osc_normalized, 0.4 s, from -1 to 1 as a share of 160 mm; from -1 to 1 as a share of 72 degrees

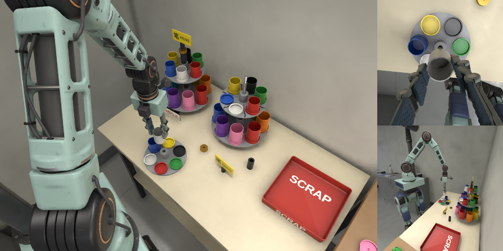R 320 300 175, 1 -1 -100, 54 -84 1, 41. Base. Camera 114 -249 905, 33 53 -78, 81 -58 -6

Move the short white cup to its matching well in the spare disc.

[-0.277, 0.091, -0.301, 0.004, 0.001, 0.007, 0.44, 0.000, 0.000, 0.000]
